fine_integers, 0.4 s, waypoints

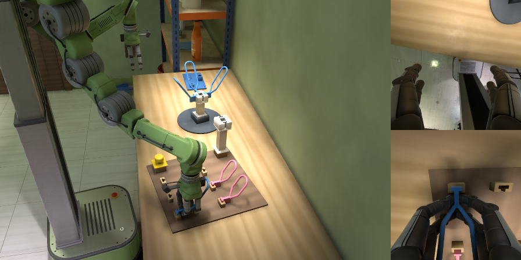R 354 -593 832, -4 -1 -100, -2 100 0, 2, tips 18 -7 146, 18 11 145, -18 5 145, -18 -5 145. L 341 186 1046, 0 0 -100, 0 -100 0, 126, tips 18 74 147, 18 -74 147, -18 -74 147, -18 74 147. Base. Camera 102 -1337 1737, 28 76 -59, 94 -33 1
35378,-59345,83212,384,-30974,72,177,1849,-662,14597,1842,1115,14473,-1842,523,14495,-1842,-459,14469,34058,18590,104553,-31408,1,8,12610,1842,7400,14657,1842,-7408,14653,-1842,-7408,14654,-1842,7407,14654,0,0,0

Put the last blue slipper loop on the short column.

35413,-59310,84157,360,-30976,55,0,1849,2131,12785,1842,-2449,12140,-1842,-2994,11976,-1842,3024,11837,34070,18597,104551,-31418,0,7,12610,1842,7400,14657,1842,-7408,14654,-1842,-7408,14654,-1842,7407,14654,0,0,2
